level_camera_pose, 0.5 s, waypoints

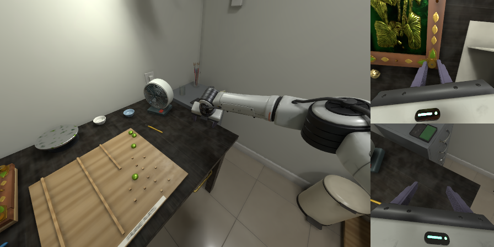R 105 442 526, 7 85 52, 93 14 -35, 96. L -828 470 -145, 0 100 0, 86 0 -52, 32. Base. Camera 529, 0 65 76, 100 0 0
R526611381507585552593514465096 L293617214500600500586500448032 B500500500

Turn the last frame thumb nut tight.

L293617214500600500588500547032
